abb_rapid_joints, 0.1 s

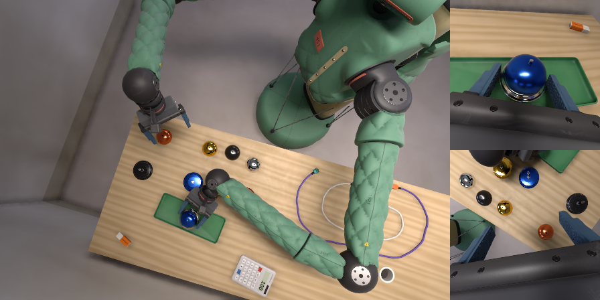R joints 87 20 -65 94 -82 92 -23, 763 116 237, -5 40 -91, 99 14 0, 110. L joints 93 61 -105 117 26 -83 -81, 822 408 31, 71 46 -53, 54 -84 0, 78. Torso joints 498. Camera 667 340 1037, -6 -14 -99, -94 33 1
T_ROB_R: MoveAbsJ [86.7,20.0,-65.0,93.5,-82.2,91.7,-23.5], vmax, fine, tool0;
T_ROB_R: g_MoveTo 110.0;
T_ROB_L: MoveAbsJ [92.6,61.0,-104.5,117.3,26.2,-83.4,-80.7], vmax, fine, tool0;
T_ROB_L: g_MoveTo 78.4;
Set_torso [497.6];

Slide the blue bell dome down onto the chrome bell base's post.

T_ROB_L: MoveAbsJ [92.0,60.8,-104.7,117.2,25.6,-83.2,-80.2], vmax, fine, tool0;
T_ROB_L: g_MoveTo 68.8;
